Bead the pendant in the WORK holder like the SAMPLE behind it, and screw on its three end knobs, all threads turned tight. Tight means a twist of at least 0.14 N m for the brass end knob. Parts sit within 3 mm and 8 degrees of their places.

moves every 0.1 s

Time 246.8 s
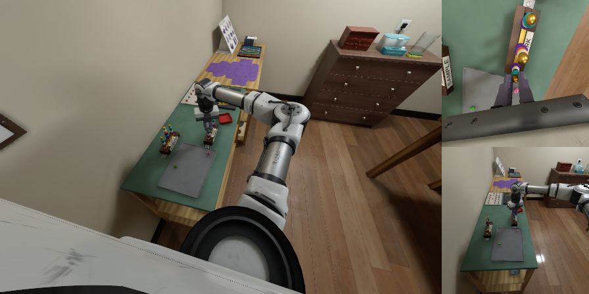C552 R484640393500600500600500509013e547570330

R500500500500561500500
R500500500500561500500
R500500500500562500500e500501500
R500500500500562500500
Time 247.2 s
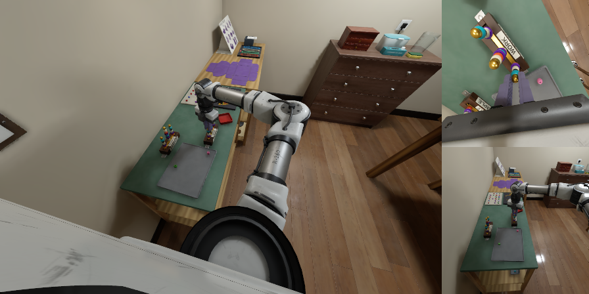C552 R484640393500600500571500430013e547569330

R500500500500562500500
R500500500500562500500
R500500500500562500500
R500500500500561500500
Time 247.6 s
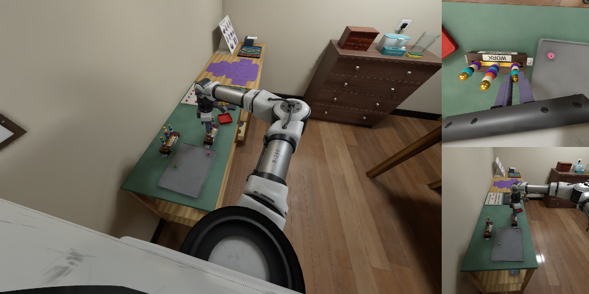C552 R484640393500600500491500400013e547567330

R500500500500548500510
R500500500500525500508
R500500500500508500500
hold
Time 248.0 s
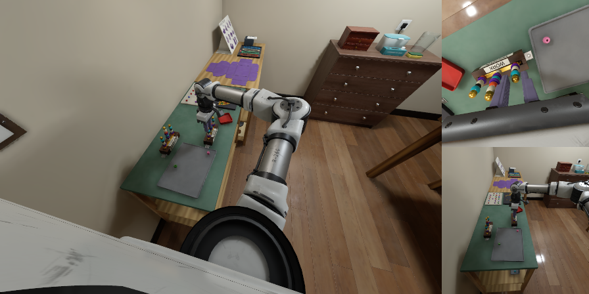C552 R484640393500600500459500409023e547566330

R500500500500487500500
R500500500500465500500
R500501500500448500500
R500500500500443500500
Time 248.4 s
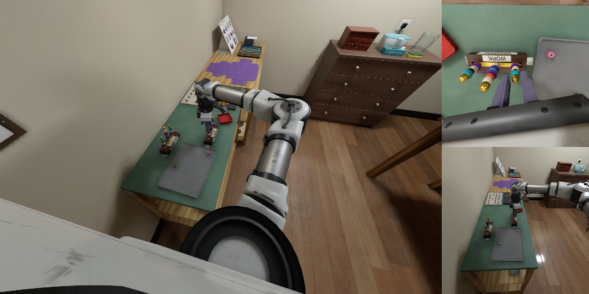C552 R484640393500600500510500400021e547567330

R500500500500442500500
R500500500500442500500
R500500500500441500500
R500500500500442500500
